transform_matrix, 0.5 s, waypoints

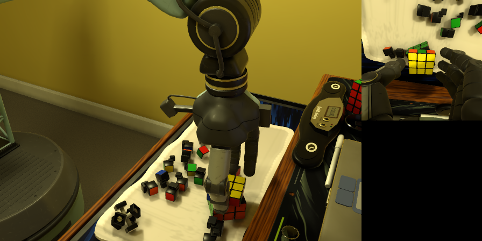R 931 -91 73, 6 3 -100, -18 98 2, 71, tips 0 -48 176, 30 46 178, 0 46 178, -30 46 178. Camera 1084 -537 487, -40 74 -53, 88 48 0
matrix: -0.981 -0.181 0.065 0.931 -0.180 0.983 0.032 -0.091 -0.069 0.019 -0.997 0.073; gripper: 0.071; thumb: 0.000 -0.048 0.176; index: 0.030 0.046 0.178; middle: 0.000 0.046 0.178; ring: -0.030 0.046 0.178

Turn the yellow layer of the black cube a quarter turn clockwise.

matrix: -0.981 -0.180 0.066 0.931 -0.178 0.983 0.031 -0.091 -0.070 0.019 -0.997 0.069; gripper: 0.059; thumb: 0.000 -0.039 0.176; index: 0.030 0.047 0.178; middle: 0.000 0.035 0.178; ring: -0.030 0.047 0.178
